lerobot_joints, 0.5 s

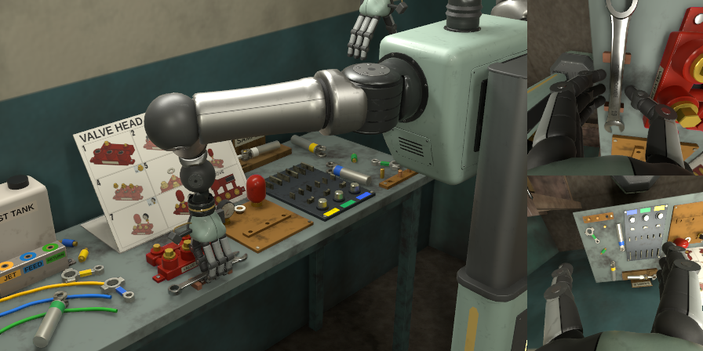R joints 152 35 -133 110 -74 44 62, 476 -240 396, 0 0 -100, 0 100 0, 126, tips 0 -75 145, 23 74 147, 0 74 147, -23 74 147. L joints 94 68 -124 111 -65 -5 -48, 394 389 16, -8 0 -100, 100 3 -8, 28, tips 0 24 145, 23 -22 147, 0 -22 147, -23 -22 147. Torso joints 783. Base. Camera -693 1105 873, 70 -57 -43, -64 -77 -3
{"right_j1.pos": 151.6, "right_j2.pos": 35.2, "right_j3.pos": -132.9, "right_j4.pos": 109.8, "right_j5.pos": -74.1, "right_j6.pos": 43.7, "right_j7.pos": 61.8, "right_grip.pos": 100, "right_thumb_x.pos": 0.0, "right_thumb_y.pos": -75.3, "right_thumb_z.pos": 145.1, "right_index_x.pos": 23.0, "right_index_y.pos": 73.7, "right_index_z.pos": 146.7, "right_middle_x.pos": 0.0, "right_middle_y.pos": 73.7, "right_middle_z.pos": 146.7, "right_ring_x.pos": -23.0, "right_ring_y.pos": 73.7, "right_ring_z.pos": 146.7, "left_j1.pos": 94.3, "left_j2.pos": 67.6, "left_j3.pos": -123.6, "left_j4.pos": 110.8, "left_j5.pos": -64.9, "left_j6.pos": -5.3, "left_j7.pos": -47.6, "left_grip.pos": 22, "left_thumb_x.pos": 0.0, "left_thumb_y.pos": 23.8, "left_thumb_z.pos": 145.1, "left_index_x.pos": 23.0, "left_index_y.pos": -21.7, "left_index_z.pos": 146.8, "left_middle_x.pos": 0.0, "left_middle_y.pos": -22.0, "left_middle_z.pos": 146.9, "left_ring_x.pos": -23.0, "left_ring_y.pos": -21.7, "left_ring_z.pos": 147.0, "t1.pos": 783.1, "forward.pos": 0.0, "left.pos": 0.0, "turn_left.pos": 0.0}

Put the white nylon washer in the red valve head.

{"right_j1.pos": 151.6, "right_j2.pos": 35.2, "right_j3.pos": -132.9, "right_j4.pos": 109.8, "right_j5.pos": -74.1, "right_j6.pos": 43.7, "right_j7.pos": 61.8, "right_grip.pos": 100, "right_thumb_x.pos": 0.0, "right_thumb_y.pos": -75.3, "right_thumb_z.pos": 145.1, "right_index_x.pos": 23.0, "right_index_y.pos": 73.6, "right_index_z.pos": 146.8, "right_middle_x.pos": 0.0, "right_middle_y.pos": 73.6, "right_middle_z.pos": 146.8, "right_ring_x.pos": -23.0, "right_ring_y.pos": 73.6, "right_ring_z.pos": 146.8, "left_j1.pos": 98.4, "left_j2.pos": 68.5, "left_j3.pos": -120.9, "left_j4.pos": 114.0, "left_j5.pos": -70.7, "left_j6.pos": -3.2, "left_j7.pos": -44.9, "left_grip.pos": 23, "left_thumb_x.pos": 0.0, "left_thumb_y.pos": 25.2, "left_thumb_z.pos": 145.3, "left_index_x.pos": 23.0, "left_index_y.pos": -23.8, "left_index_z.pos": 146.7, "left_middle_x.pos": 0.0, "left_middle_y.pos": -23.4, "left_middle_z.pos": 146.9, "left_ring_x.pos": -23.0, "left_ring_y.pos": -23.7, "left_ring_z.pos": 146.9, "t1.pos": 783.2, "forward.pos": -0.1, "left.pos": 0.0, "turn_left.pos": 0.0}
